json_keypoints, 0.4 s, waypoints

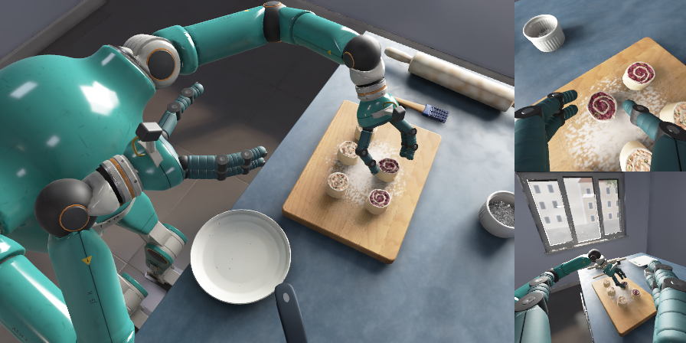R 387 77 347, 32 94 -7, 94 -33 -9, 126, tips 0 -75 146, 12 74 147, -12 74 147. L 597 368 69, 57 -26 -78, -52 -85 -10, 63, tips 0 41 145, 12 -39 147, -12 -39 147. Camera 643 -237 827, -30 47 -83, 85 53 0
{"right": {"points": [348.2, -36.3, 355.8, 318.3, 100.9, 353.9, 455.7, 52.9, 341.0], "thumb": [0.0, -74.9, 145.6], "index": [11.5, 73.6, 146.7], "middle": [-11.5, 73.6, 146.7]}, "left": {"points": [528.4, 399.5, 162.8, 575.0, 333.1, 65.2, 618.5, 403.3, 73.5], "thumb": [0.0, 40.8, 145.4], "index": [11.5, -39.4, 146.5], "middle": [-11.5, -39.4, 146.5]}}

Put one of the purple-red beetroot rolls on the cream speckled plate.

{"right": {"points": [348.1, -36.5, 356.0, 318.2, 100.8, 354.1, 455.6, 52.8, 341.2]}, "left": {"points": [531.2, 397.4, 144.6, 577.9, 331.0, 47.0, 621.4, 401.2, 55.3], "thumb": [0.0, 40.1, 145.9], "index": [11.5, -39.5, 146.4], "middle": [-11.5, -39.5, 146.4]}}
